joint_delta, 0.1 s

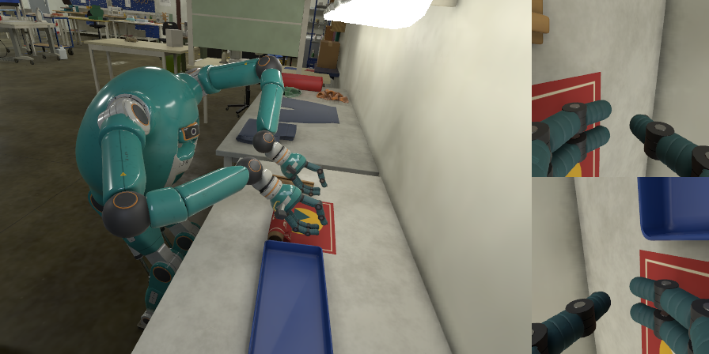R joints 60 71 -36 119 -153 64 64, 632 -268 71, 84 2 -55, -55 -2 -84, 15, tips 0 -16 145, 12 16 147, -12 15 147. L joints 137 22 -117 94 -131 67 124, 626 -59 70, 83 2 -55, 55 2 83, 15, tips 0 16 146, 12 -15 147, -12 -16 147. Torso joints 393. Base. Camera 588 -943 554, -14 87 -47, 98 20 8

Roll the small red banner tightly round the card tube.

R478533522554512515517500t500499500i500500500m500501500 L520506515548513537519500t500500500i500499500m500500500 B500500500
